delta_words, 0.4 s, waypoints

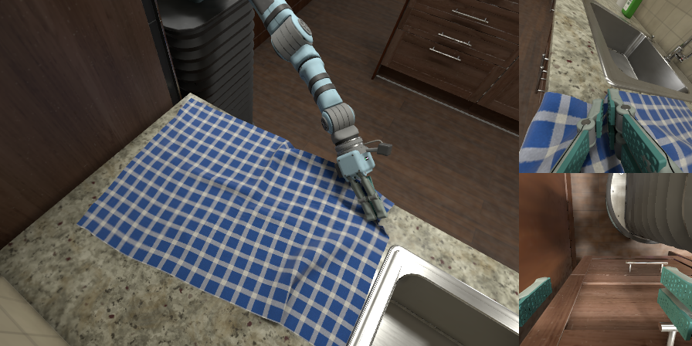R -545 791 1011, 0 100 0, 82 0 -57, 120. L 288 595 277, 38 42 -82, -65 -51 -56, 5. Camera 1527, 3 85 53, 100 -3 0

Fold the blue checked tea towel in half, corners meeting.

R right 1 near 2 tipaway 0 L down 4 near 1 tipaway 0 close 5
